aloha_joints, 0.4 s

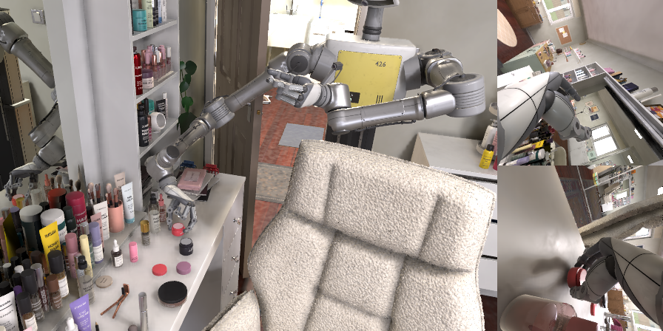R joints -5 51 4 77 102 -65 -130, 458 -584 26, 59 -2 -81, 4 100 0, 38, tips 14 22 134, 26 76 135, 7 77 135, -11 46 60. L joints 92 20 -91 97 -29 -57 -132, 562 -291 624, 10 -93 34, -100 -8 6, 41, tips 12 -11 134, 16 -90 135, 7 -47 80, -11 -44 71. Torso joints 825. Camera 1656 -189 921, -88 -12 -45, -16 98 6
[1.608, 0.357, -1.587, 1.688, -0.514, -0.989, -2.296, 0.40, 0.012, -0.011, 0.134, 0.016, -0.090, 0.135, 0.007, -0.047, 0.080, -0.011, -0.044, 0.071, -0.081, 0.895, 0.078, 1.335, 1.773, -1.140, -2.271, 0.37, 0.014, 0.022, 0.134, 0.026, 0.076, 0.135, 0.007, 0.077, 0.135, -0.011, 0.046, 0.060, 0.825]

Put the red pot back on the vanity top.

[1.608, 0.357, -1.588, 1.686, -0.515, -0.988, -2.295, 0.40, 0.012, -0.011, 0.134, 0.016, -0.090, 0.135, 0.007, -0.047, 0.080, -0.011, -0.044, 0.071, -0.077, 0.889, 0.074, 1.325, 1.767, -1.137, -2.278, 0.22, 0.013, 0.043, 0.128, 0.024, 0.066, 0.132, 0.007, 0.067, 0.132, -0.011, 0.046, 0.060, 0.826]
